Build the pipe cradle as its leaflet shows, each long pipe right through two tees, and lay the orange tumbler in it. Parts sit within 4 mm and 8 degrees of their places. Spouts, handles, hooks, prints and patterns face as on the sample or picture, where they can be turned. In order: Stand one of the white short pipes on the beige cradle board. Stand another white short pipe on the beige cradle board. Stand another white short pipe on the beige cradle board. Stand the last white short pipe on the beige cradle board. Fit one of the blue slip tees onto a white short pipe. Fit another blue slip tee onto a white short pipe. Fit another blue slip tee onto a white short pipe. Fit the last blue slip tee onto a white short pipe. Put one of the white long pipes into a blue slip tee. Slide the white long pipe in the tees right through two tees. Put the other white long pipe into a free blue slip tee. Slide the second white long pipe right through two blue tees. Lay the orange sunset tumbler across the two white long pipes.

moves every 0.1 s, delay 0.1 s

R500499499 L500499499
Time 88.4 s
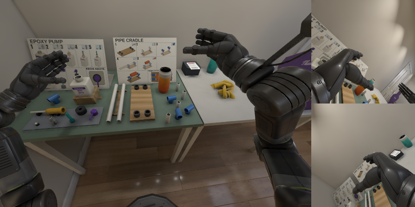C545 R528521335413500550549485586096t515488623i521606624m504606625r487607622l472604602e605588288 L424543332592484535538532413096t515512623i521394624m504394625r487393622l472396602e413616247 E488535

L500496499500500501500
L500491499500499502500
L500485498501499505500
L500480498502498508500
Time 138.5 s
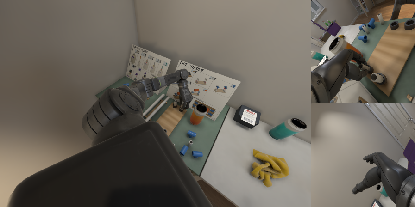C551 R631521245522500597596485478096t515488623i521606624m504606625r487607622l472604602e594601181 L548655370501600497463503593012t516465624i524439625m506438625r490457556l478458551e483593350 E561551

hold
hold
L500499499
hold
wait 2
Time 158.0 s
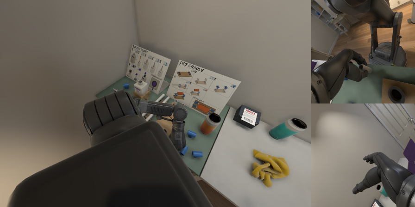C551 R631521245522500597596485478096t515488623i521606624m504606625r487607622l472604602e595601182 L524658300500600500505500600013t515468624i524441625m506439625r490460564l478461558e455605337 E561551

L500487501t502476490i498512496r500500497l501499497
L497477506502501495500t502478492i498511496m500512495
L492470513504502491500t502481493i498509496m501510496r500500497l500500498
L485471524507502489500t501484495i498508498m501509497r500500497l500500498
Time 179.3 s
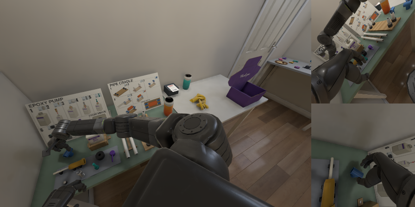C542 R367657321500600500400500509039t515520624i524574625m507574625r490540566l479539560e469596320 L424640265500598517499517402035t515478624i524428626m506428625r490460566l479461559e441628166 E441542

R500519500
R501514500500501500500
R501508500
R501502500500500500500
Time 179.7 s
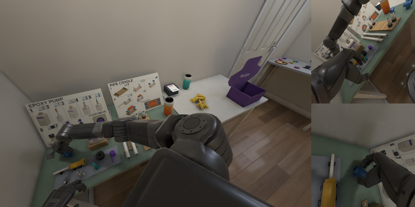C542 R367663321500600500400500510039t515520624i524574625m507574625r490540566l479539560e467597317 L424640265500598517499517402035t515478624i524428626m506428625r490460566l479461559e441628166 E441542

hold
hold
hold
R501499500500502500500t500506500i500495500m500494500
R501499500500503501500t500512500i500489500m500489500
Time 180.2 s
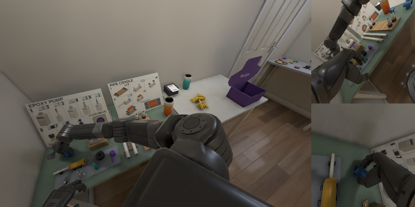C542 R367663321500600500401500510037t515521624i524573625m507573625r490540566l479539560e467597317 L424640265500598517499517402035t515478624i524428626m506428625r490460566l479461559e441628166 E441542

R501499500t500512500i500489500m500488500
R501498500500501500500t500504499i500498500m500498499l500500499
Rt502518494i499494498m499493496r500501498l500500498
Rt504532487i498487495m499487493r500500497l501500497
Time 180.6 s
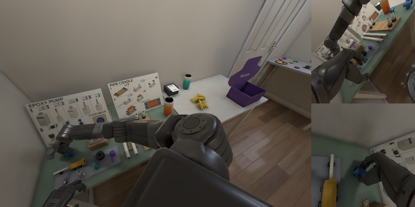C542 R367663321500600500401500512024t515528624i524567626m506567625r490540566l479539559e467597317 L424640265500598517499517402035t515478624i524428626m506428625r490460566l479461559e441628166 E441542

R501498500t504536484i498483494m499483492r500500497
R501497500i498482493r500500497l501501497
R501492500t504535484i497480493m499481492r500500497
R501486500r500500497l500500498
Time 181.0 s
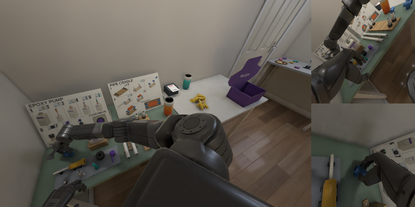C542 R367663321500600500401500512022t515530624i524566625m506566625r490540562l479540556e467597317 L424640265500598517499517402035t515478624i524428626m506428625r490460566l479461559e441628166 E441542

R502474501r500500497l500500498e505493515
R504463502501499501500
R507453504501497503500r500501497l500501498
R512448506501497505500
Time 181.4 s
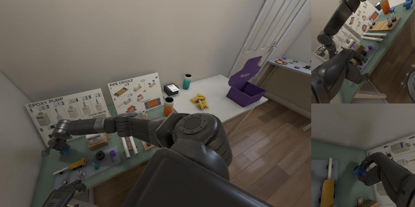C542 R368649322498600501401498511021t515530624i523566625m506566625r491540559l479540553e471594325 L424640265500598517499517402035t515478624i524428626m506428625r490460566l479461559e441628166 E441542

R518447510502496507500
R524449514504496509500r499501499l500501499
R531455518505495511500
R536459521506495512500
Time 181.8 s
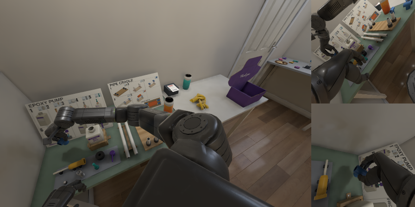C542 R376629327486599506401485505021t515530624i523566625m506566625r490542557l478541552e484593337 L424640265500598517499517402035t515478624i524428626m506428625r490460566l479461559e441628166 E441542

R540466523507494513500t503536484r500501499
R542472525508494513500e556493528
R546479527509494511500
R547483528510495509500
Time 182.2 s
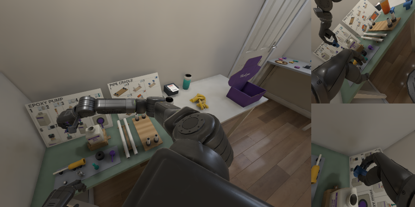C542 R389619336470594513405470496021t515530624i523566625m506566625r490542556l478542551e500592346 L424640265500598517499517402035t515478624i524428626m506428625r490460566l479461559e441628165 E441542

R547488529511495507500
R547492529511495505500
R547496529510495502500
R547498529509496500500
